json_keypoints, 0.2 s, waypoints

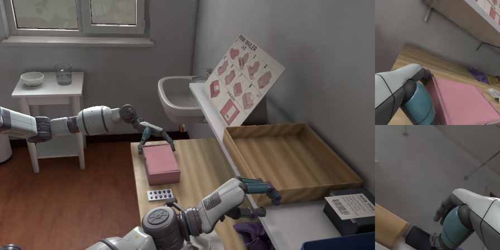R 932 -410 1196, 94 -2 -35, 35 -1 94, 30, tips 21 33 153, 30 83 155, 6 83 154. L 796 353 815, 2 -85 -53, -100 -3 0, 119, tips 21 23 146, 29 -136 149, 6 -129 155. Base. Camera 581 -917 1746, 23 83 -51, 97 -22 8
{"right": {"points": [820.0, -408.4, 1238.1, 923.5, -410.3, 1172.5, 941.1, -410.6, 1219.2], "thumb": [21.1, 32.9, 153.1], "index": [29.9, 83.0, 154.6], "middle": [6.3, 83.4, 154.1]}, "left": {"points": [792.8, 454.6, 878.8, 726.1, 351.0, 815.3, 865.0, 354.5, 815.6], "thumb": [21.0, 23.1, 145.8], "index": [29.3, -136.2, 149.3], "middle": [5.8, -128.9, 154.9]}, "base": [0.0, 0.0, 0.000]}

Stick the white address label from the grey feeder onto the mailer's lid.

{"right": {"points": [867.8, -410.4, 1234.3, 971.8, -412.9, 1169.7, 988.9, -413.3, 1216.2], "thumb": [21.3, 33.2, 153.2], "index": [29.8, 83.8, 154.8], "middle": [6.3, 83.2, 154.0]}, "left": {"points": [794.0, 455.3, 878.2, 726.9, 351.7, 814.9, 865.9, 355.1, 814.8], "thumb": [20.7, 18.8, 146.8], "index": [29.3, -131.5, 151.0], "middle": [5.7, -120.2, 155.6]}}
